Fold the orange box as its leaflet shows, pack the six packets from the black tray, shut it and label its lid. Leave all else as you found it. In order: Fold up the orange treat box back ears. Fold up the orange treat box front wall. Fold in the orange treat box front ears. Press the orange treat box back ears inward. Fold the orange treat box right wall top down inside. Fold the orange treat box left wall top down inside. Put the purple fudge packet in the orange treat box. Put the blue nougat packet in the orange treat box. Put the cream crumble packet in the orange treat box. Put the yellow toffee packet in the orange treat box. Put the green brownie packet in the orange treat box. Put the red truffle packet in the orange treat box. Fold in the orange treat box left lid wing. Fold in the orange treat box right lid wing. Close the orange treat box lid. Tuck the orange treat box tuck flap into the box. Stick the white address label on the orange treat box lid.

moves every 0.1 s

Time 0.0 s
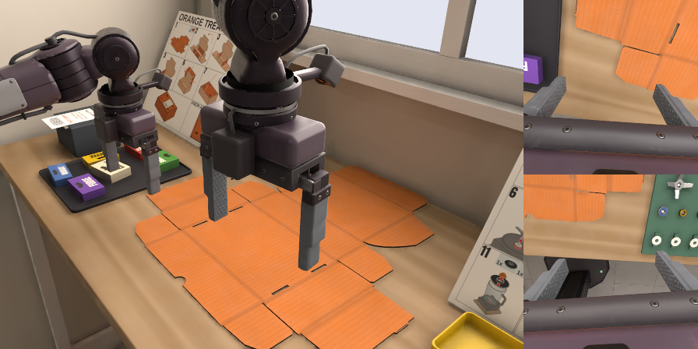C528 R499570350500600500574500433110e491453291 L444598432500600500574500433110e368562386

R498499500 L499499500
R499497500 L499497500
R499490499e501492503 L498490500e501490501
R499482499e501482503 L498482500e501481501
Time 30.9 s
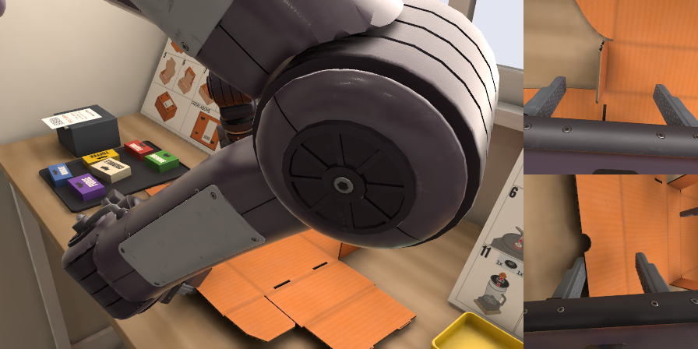C528 R479611389525572565559435548060e512520303 L496610444518597514563500422110e419514460

L471502470494500507500
L471507471494500508500e499506496
L478510478495500506500
L489510490
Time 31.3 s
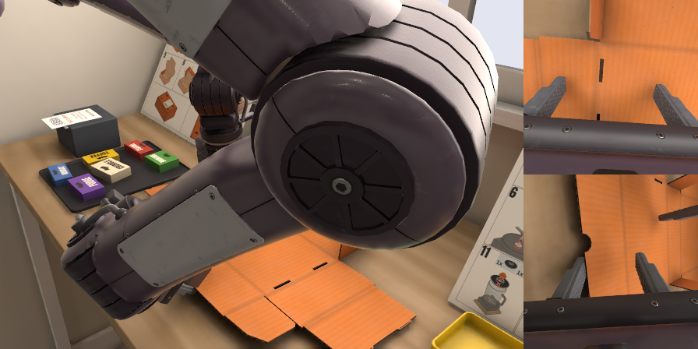C528 R479611389525572565559435548060e512520303 L486613434509599507563500422110e417517459

L496509498
L499508500
L499508500
L499507500
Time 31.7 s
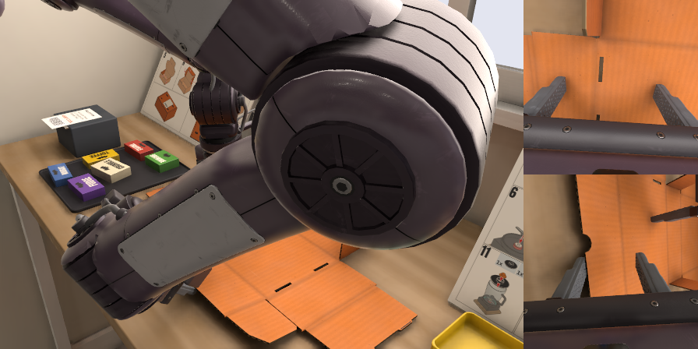C528 R479611389525572565559435548061e512520303 L486617434509599506563500422110e417518458

R499498501 L499506500
R501496502 L499506500
R504492504 L498506500
R506487506
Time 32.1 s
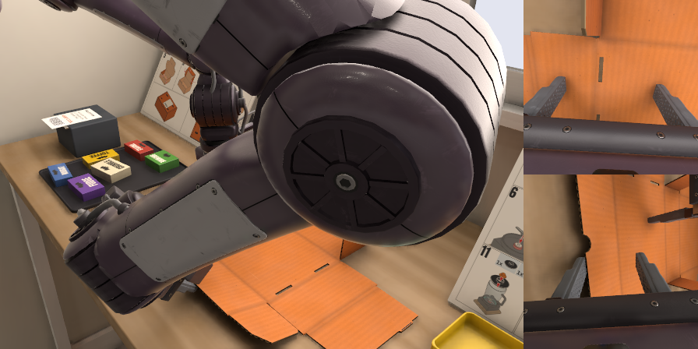C528 R480609389525572565559436549061e512519303 L486617434509599507564500423110e417518457

R508483508
R510481510
R513483513499501502500
R515487516495501506500
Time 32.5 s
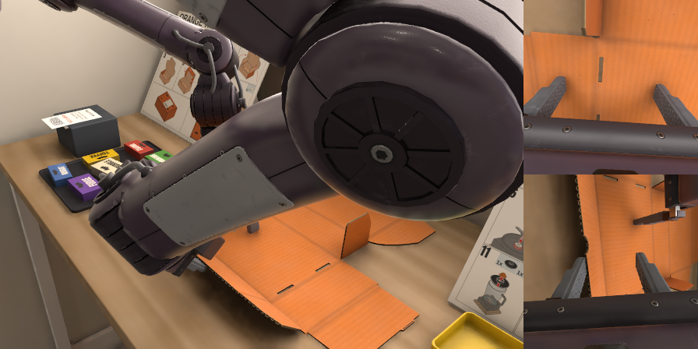C528 R484603393523574563561439550061e515514301 L486617434509599507564500423110e417518457

R518491517493500509500
R520494517493500510500
R521497516492501510500
R522502517492501509500e508493516
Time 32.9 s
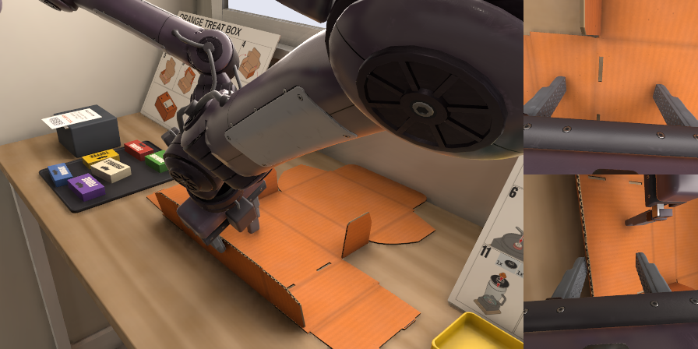C528 R491601399510584553569456557061e520508301 L487617434509599507564500423110e417518457

R521506516494501507500e507496519
R520510514496500504500
R517513512
R514515510
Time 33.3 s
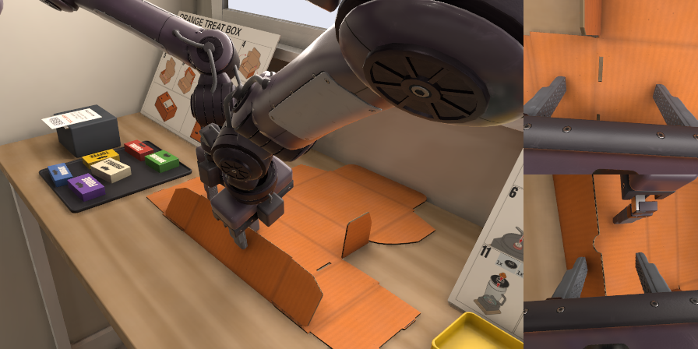C528 R499605405505587549572463559060e521508308 L487617434509599507564500423110e417518457

R510515507
R507515504
R506515503500501499500
R505516503 L497506499499501501500
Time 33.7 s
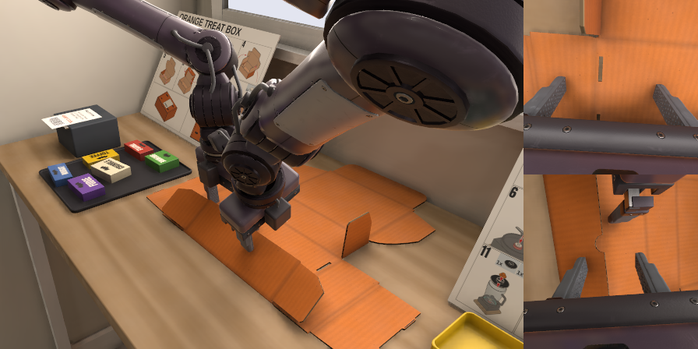C528 R500608407505587549572463559060e521509310 L486617434509599507564500423110e417518457

R505516502
hold
hold
R503513501
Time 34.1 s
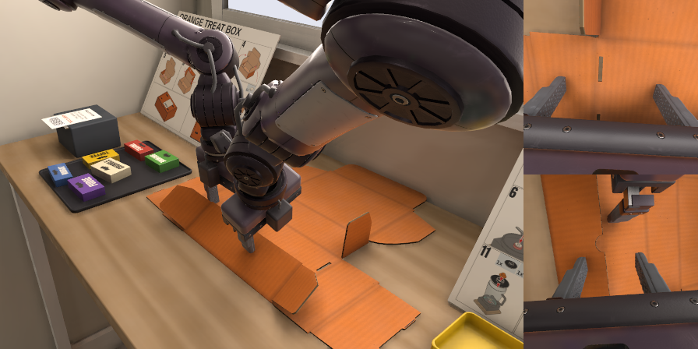C528 R501609407504587548572464559060e521509311 L486617434509599507564500423110e418518457

hold
hold
hold
hold
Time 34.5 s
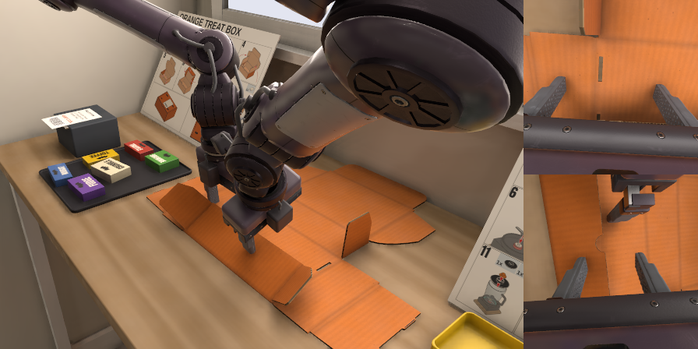C528 R501609407505587548572464559060e521510311 L486617434508599507564500423110e418518457

hold
hold
hold
hold
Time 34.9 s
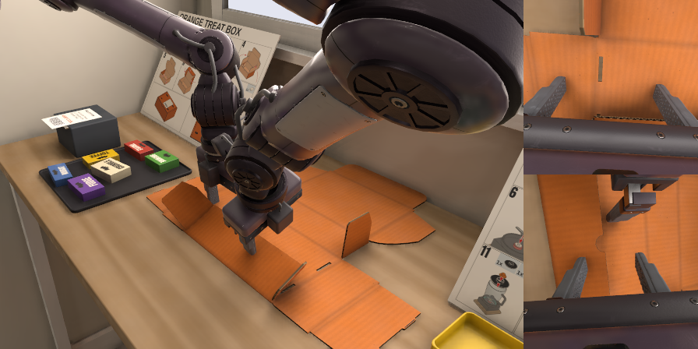C528 R501610407505587549572463558060e521510311 L486617434508599507564500423110e418518457

hold
hold
hold
hold
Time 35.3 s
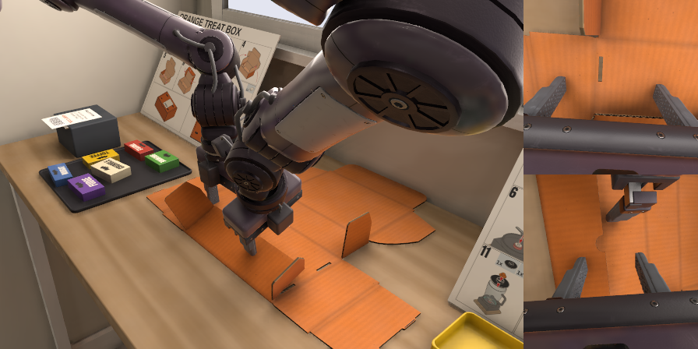C528 R501610408505587549572463558060e521510311 L486617434508599507564500423110e418518457

hold
hold
R497498497
R494489494
R489479490499500501500
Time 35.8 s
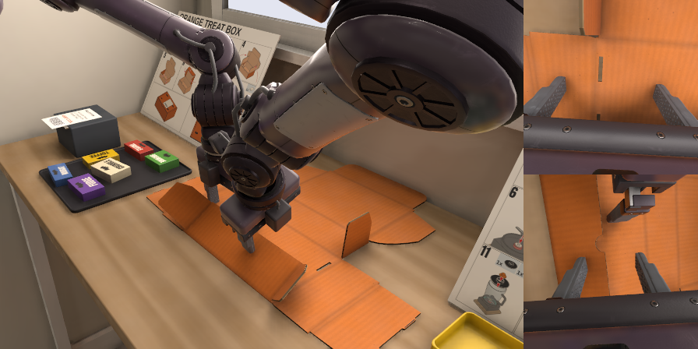C528 R500608407506587549572463558060e521509310 L486617434508599507564500423110e418518457

R484472487497500503500 L497504499
R482469486495500506500 L497500499
R483471484492501509500e507485498 L497491499
R493482474488506507500e506486501 L498472500
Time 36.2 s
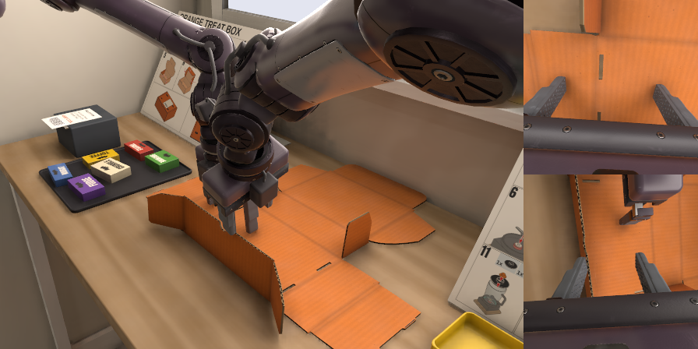C528 R494595400498591542575474560060e523504306 L486616434508600506563500423110e417518458

R502492463484512505500 L496456500500502500500
R506497458481515504500 L486455497500510504500e502481513
R508499458480516502500 L474462492499520510500e510473514
R508500461480517500500 L464476490499527514500e517466512
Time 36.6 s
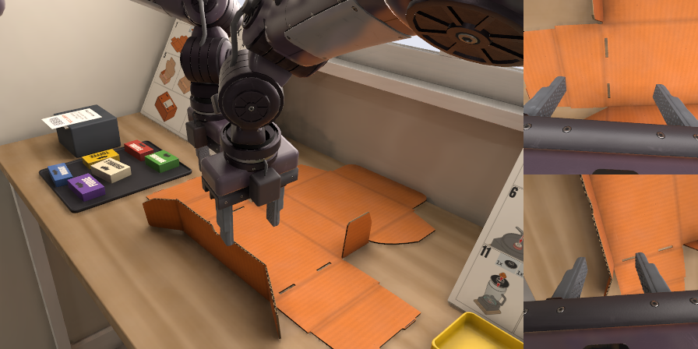C528 R496593386498598521586491550060e524500306 L482600432505600505554502416110e417510464

R507502464479518498500 L457490490500532516500e521464507
R505503468478518496500e505498535 L454496490499534517500e525464501
R504504470478517494500e506493544 L453498490499534518500e529465495
R504504473478516492500e505489550 L453498492499535518500e532466488
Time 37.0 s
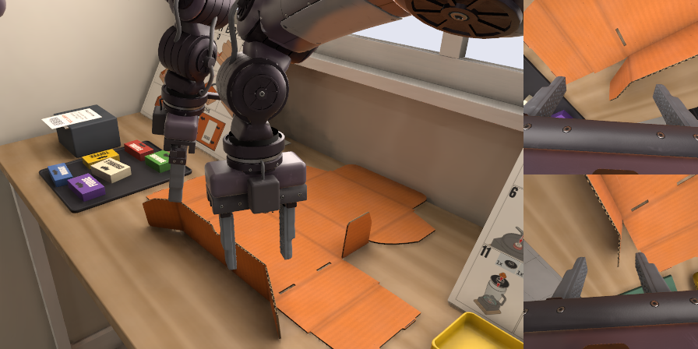C528 R499594370504599487597499524060e526499318 L462595427481598508501509400110e427494466

R503503476480515492500e502484552 L456498493499532516500e530472484
R502501485487510494500e501486535 L472498496500520510500
R501500494 L489499499500507504500
hold
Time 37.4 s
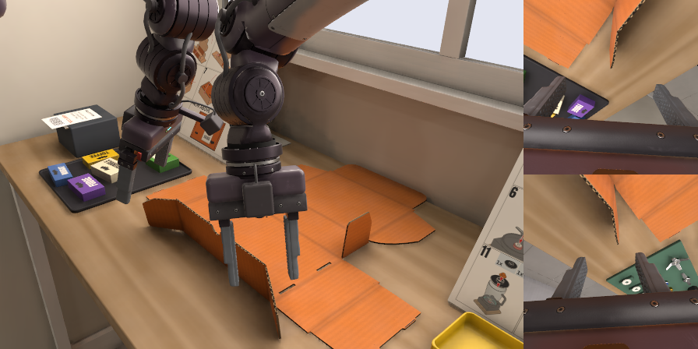C528 R500595363509594467599494510060e527494332 L450595425470594515470506405110e435487462

hold
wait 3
L499500500
hold
hold
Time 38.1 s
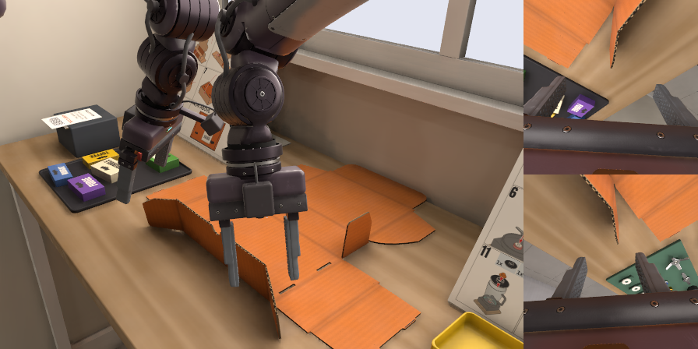C528 R500595363509594467599494510060e527494332 L450595426470594515470505405110e435487462

R505508501500499500496e500497505 L503509499500499500460
R511517502500498500500e499496510 L506518498500498500460
R509520503e498497513 L505521499500498500460
R503519501500499500500e497499514 L502520500
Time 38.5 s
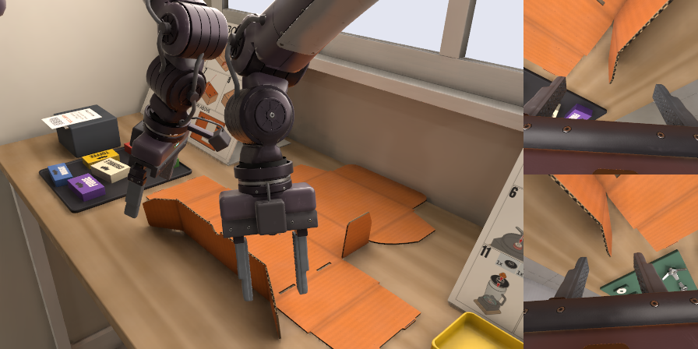C528 R504602364509594467599494512056e526493336 L452602425469594514472505404102e436491459

R500515501e497502510 L500515500
R499510501 L499510501500500499461
R498505500 L498505500
hold
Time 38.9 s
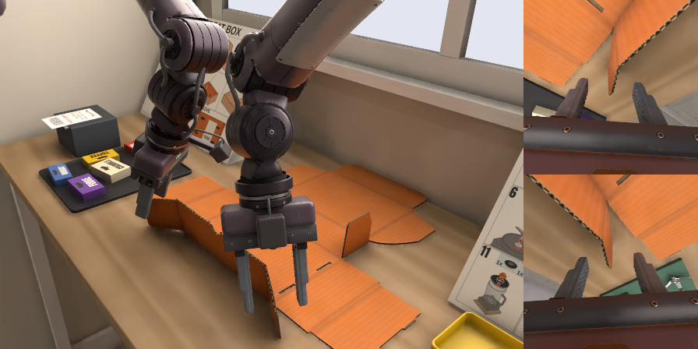C528 R504606364510594467599494513056e525494339 L452606425469594514472505404056e436494457

L499500500
hold
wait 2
R499500499500500500460 L499499499500500500460
R499500499500500500460 L499499499500500500460
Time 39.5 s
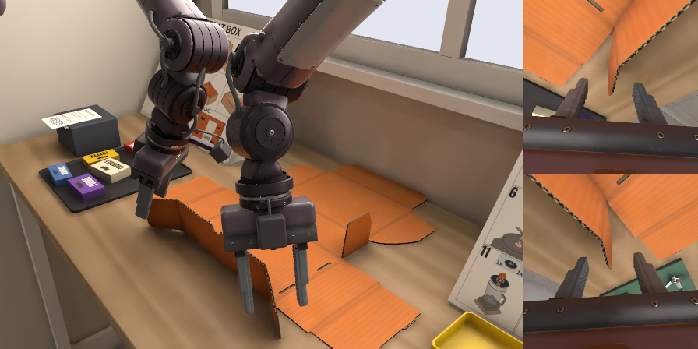C528 R504607364510594467599494513056e525494338 L452606425469594514472505404056e436494457

R499499500500500499460 L499499499500500500460
R499499500 L499500500
R499499500500500500460 L499500500500500500460
R499499500500500500472 L499500500500500500465
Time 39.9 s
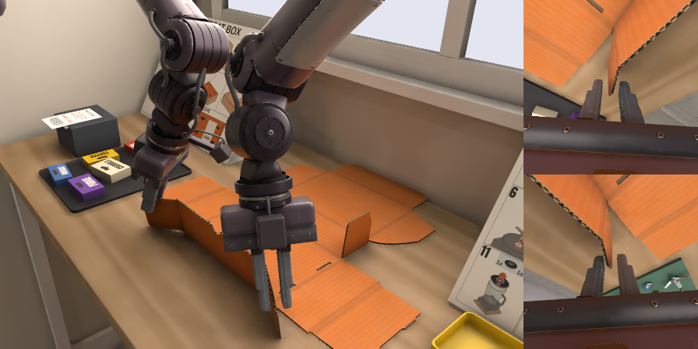C528 R504606364510594467599494513016e525494338 L452606425469594514472505404015e437494457

hold
hold
hold
R499500499
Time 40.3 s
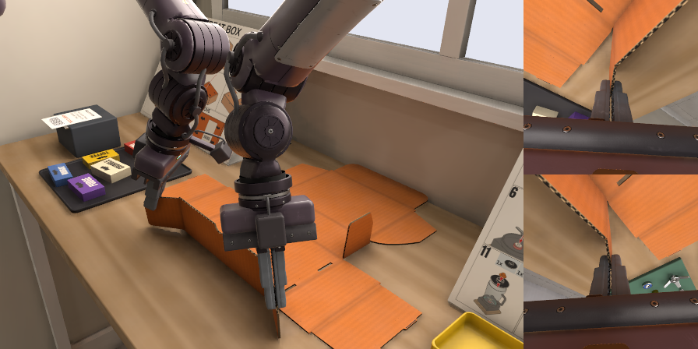C528 R504606365510594467599494513002e525494339 L452606425469594515472506404002e437494457

R501500499500495500500 L499499502500505500500
R505500500500487500500 L501499506500513500500
R510500502499476499500 L504499510501524501500
R516499506499464499500 L508498515501536501500
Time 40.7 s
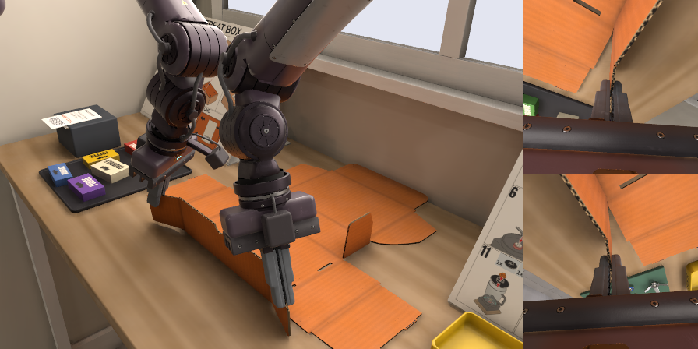C528 R508606366520593469592493539002e525493341 L454606429473593525447507416002e439493455

R518499511498454499500e499486514 L513498516501546502500e515484489
R518499516498448498500e501491506 L519498515502551502500e510487492
R515500520498446498500e504503486 L523498512502554502500e500497501
R511500523498445498500e506502479 L525498506502555502500e489506512
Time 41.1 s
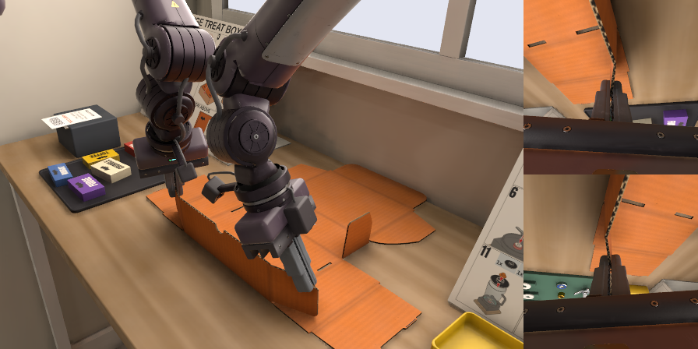C528 R515605372538591486547494588002e525491342 L461606435492591540405506468002e443489452

R505500525498444498500e506488490 L526498500502555501500e482509519
R499500527498444498500e505475502 L526498495502554501500e488498515
R494500525498448498500e502471510 L523498492502551501500e499483505
R490500521498453498500e501478507 L520498489502546501500e506474500
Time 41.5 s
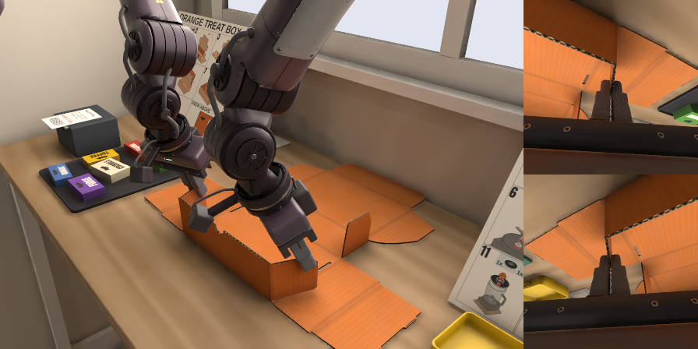C528 R515605384540590519460498592002e527482342 L473605433525590535416502554002e439487457

R488501517498457498500e504491490 L516499487502542501500e509475495
R485501515498459499500e506501476 L513498484502541501500e508477495
R483501513497458499500e506505474 L510498481502542501500e496487505
R480502511497457498500e504505478 L507499480502543501500e485498517
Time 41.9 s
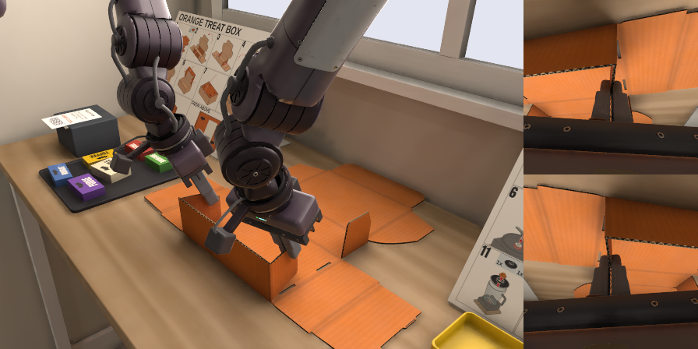C528 R510604390527590535418502557002e529480334 L478605427537591520458498591002e441478457

R478502508497456498500e502504483 L504499479502544500500e482503519
R476502505497454498500e502505483 L501499479502545500500e483503515
R477503501497455498500e501508481 L498499479502543500500e486502513
R479503498496459498500e500510483 L495499480502541501500e490501509
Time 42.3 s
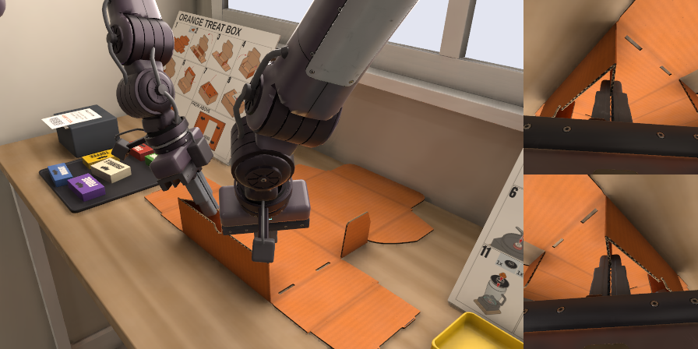C528 R501605393503590543400506493002e530482325 L479606418541591496522495597002e434480463

R483503496497466498500e499510487 L494498484502534501500e492502507
R487503495498475499500e499508492 L495498489501525500500e492503506
R493503497498486499500e499506498 L496499493500515500500e495502504
hold
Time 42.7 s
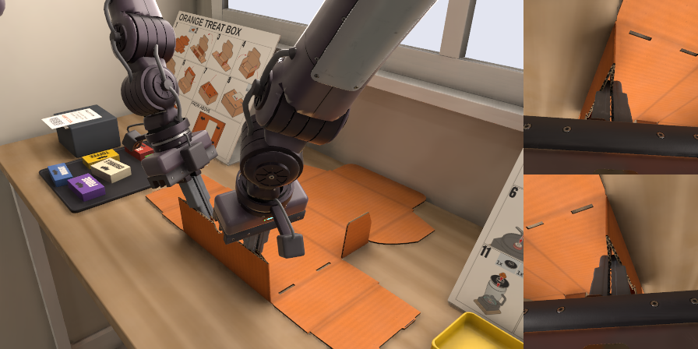C528 R496605391489591539410507458002e530485320 L478606414536592483556493582002e431480466

hold
hold
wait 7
R499502499499501500500 L499498499500499499500
R505502502500513500500e497514488 L502498504499486499500e484515510
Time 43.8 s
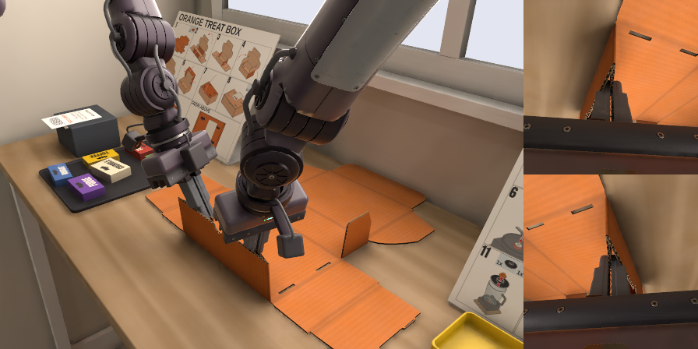C528 R497605392490591540408507461002e530485320 L478606414536592484554493584002e431481466

R512501504501529501500e494525476 L506497511498471498500e467531516
R519501502502543502500e492524478 L506497520497457497500e454545516
R523501499502551502500 L504497526497448497500e458545508
R523501495502551502500 L498498527497448497500e472536500
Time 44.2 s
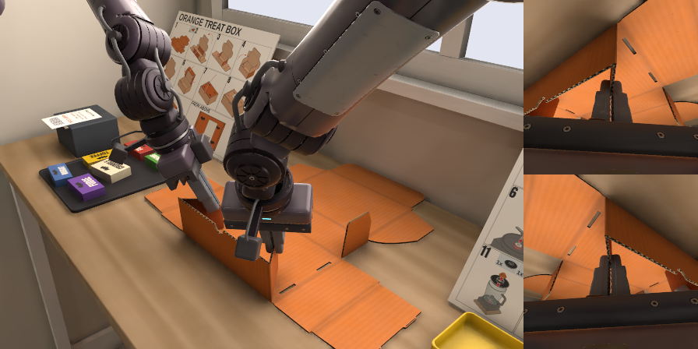C528 R504604392511590541401504515002e527494310 L480605421542591503501496600002e415497472

R519501492502545502500 L495498523498454497500
R512501493502528501500 L496499513499472498500
L498499504
hold
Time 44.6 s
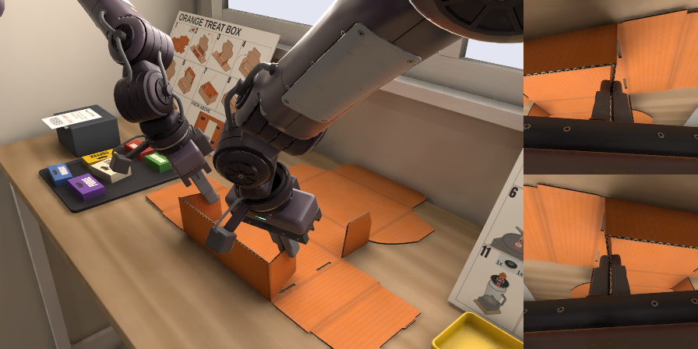C528 R510604390525590536417502555002e526498308 L479605427539590520459498591002e410505470

hold
R503502497500508500540 L497500503499492500540
R506501495501516500540 L496500506499484499540
R506500494501517500540 L495498507499483499540
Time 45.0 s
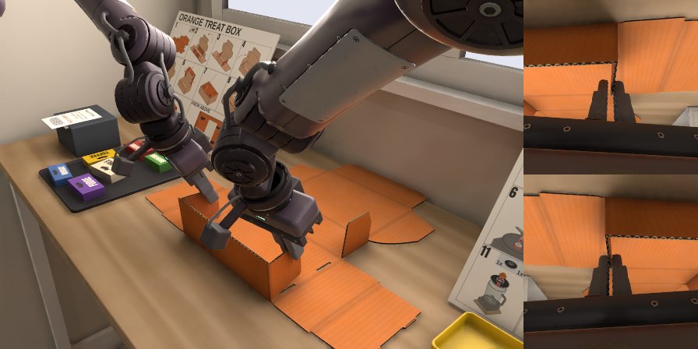C528 R512604389530590532426501567012e525499308 L478605429537590524446500584014e409507469

R505497494501516500540 L494495506499484499537
R503488495501512500500 L494489504500489499500
R501482497500508501500 L496483502499492500500
R503483503498514505500 L503483504495486504500
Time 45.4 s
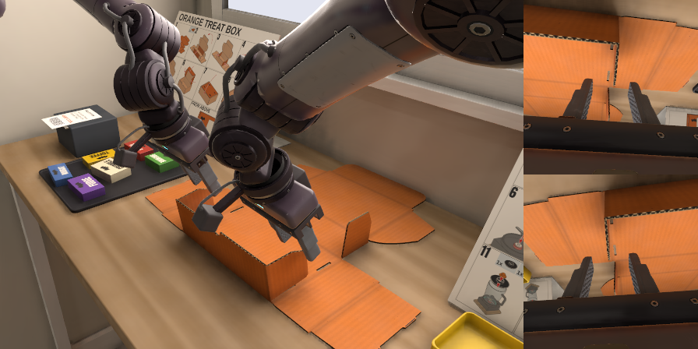C528 R513600387533590528437499577044e525500306 L476600431533590528434501575044e406511469

R508486507496523510500 L508486508491477507500e513514485
R510488509494527513500 L510488509489473508500e522506486
R512489510495533513500 L511489509488467506500e530491492
R511490510498543512500e500504534 L511490510488457504500e535477497
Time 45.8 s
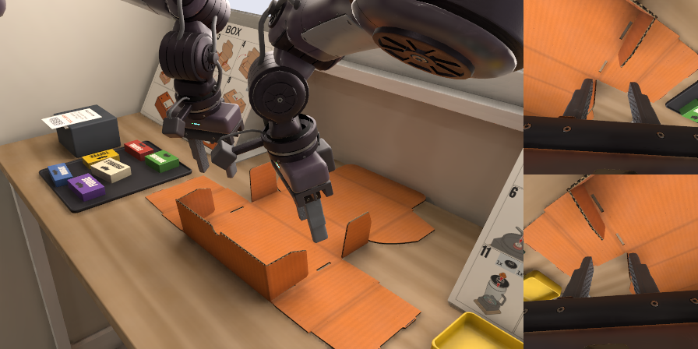C528 R518594392523597508482497598044e524505317 L482594435511597521406504534044e414512464

R510491510500549511500e504491534 L511491510489451502500e533469500
R510492510502551509500e507479532 L510492509491449500500e528468500
R511494510503552508500e507474529 L510494509493448500500e523470499
R511496510503552507500e504483522 L510496509494448499500e521472497
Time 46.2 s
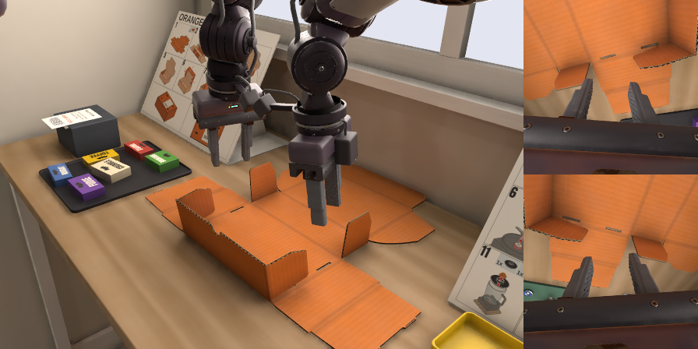C528 R523592396512599498548496588044e526498329 L486592439499599512406503466044e426499464

R512499511504552505500e499498515 L510497509495448499500e516479496
R513501512504552504500 L510498509496448500500e510494494
R514503512504552503500 L510499509497448501500e509500492
R514505513504551501500 L508501508498449501500e509502492
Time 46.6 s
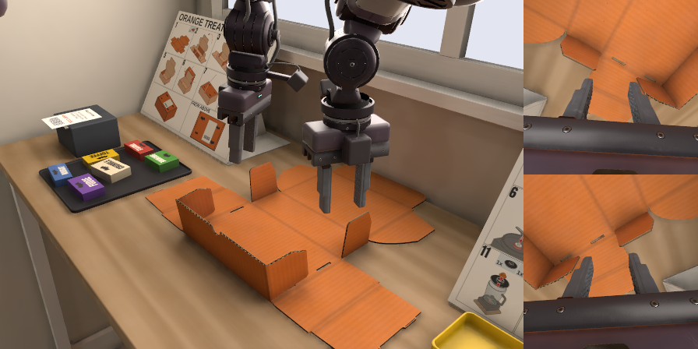C528 R530593402503600498599498517044e525499333 L492592444492600501468499405044e431494462

R514506514505551500500 L509501508499449501500
R515507513505552500500 L508502508500448502500
R516508513504552500500 L508503508500448503500
R516508513504551499500 L509503508500449503500
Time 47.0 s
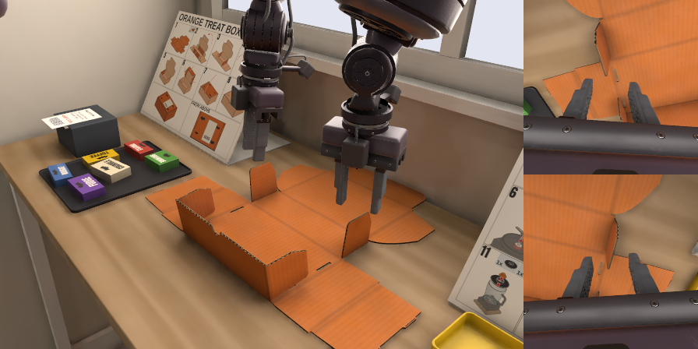C528 R537597408503600502581499442044e522504337 L496593447490599494545499411044e434498459

R511506510503537499500 L506502506500462502500
R504502504502516499500 L501501502500483501500
R499498500501504499500
hold
